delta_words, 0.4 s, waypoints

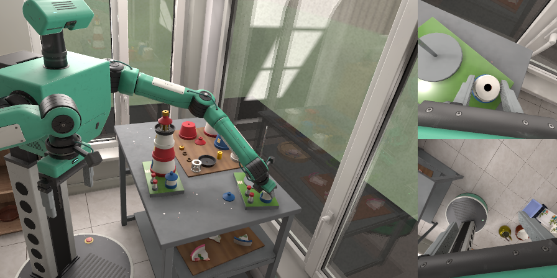R -266 518 583, 0 100 0, -37 0 -93, 110. L 359 882 1121, 44 82 36, 63 0 -77, 46. Base. Camera 945, 5 50 87, 99 -11 0

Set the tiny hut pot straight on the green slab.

R right 0 tipaway 0 L left 1 down 2 open 13 B500500500
